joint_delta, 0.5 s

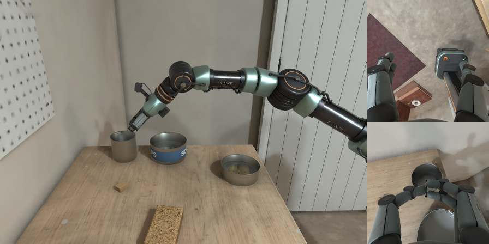R joints -23 122 44 -68 54 -68, 485 -856 113, 38 -58 -73, -83 -56 2, 0, tips 0 -11 129, 12 5 130, -12 6 130. L joints -5 143 116 -41 64 -73, 411 361 -4, 0 0 -100, 0 -100 0, 126, tips 0 75 145, 12 -74 147, -12 -74 147. Torso joints 425. Camera 900 -222 446, -66 -64 -39, -70 72 0

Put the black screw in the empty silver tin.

R392503425585393411501t500503498i500498499m500499499 L500499500499501500500
